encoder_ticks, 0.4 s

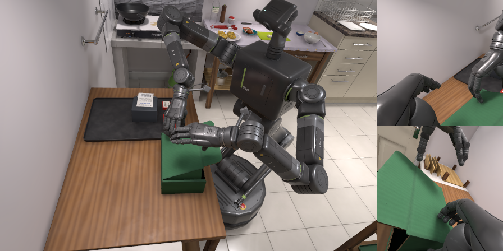R joints 127 38 -128 122 54 -30 80, 467 -52 116, 5 22 -97, 85 50 16, 61, tips 15 8 124, 21 85 125, 4 84 125, -13 85 121, -28 87 109. L joints 65 37 -35 101 84 -66 0, 533 80 217, 9 -45 -89, -60 69 -41, 96, tips 15 12 123, 21 -101 126, 4 -106 125, -13 -107 122, -28 -104 103. Torso joints 235. Base. Camera 934 473 801, -52 -53 -68, -77 63 10
3492,2482,590,3434,2661,1701,2963,61,15,8,124,21,85,125,4,84,125,-13,85,121,-28,87,109,2791,2471,1645,3202,3004,1299,2051,96,15,12,123,21,-101,126,4,-106,125,-13,-107,122,-28,-104,103,235,0,0,2048

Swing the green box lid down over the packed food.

3535,2477,584,3378,2863,1739,2772,60,15,9,124,21,81,125,4,84,125,-12,86,122,-28,87,109,2746,2513,1626,3456,2757,1296,2431,96,15,12,123,21,-106,124,4,-107,125,-13,-106,122,-28,-104,102,234,0,0,2048
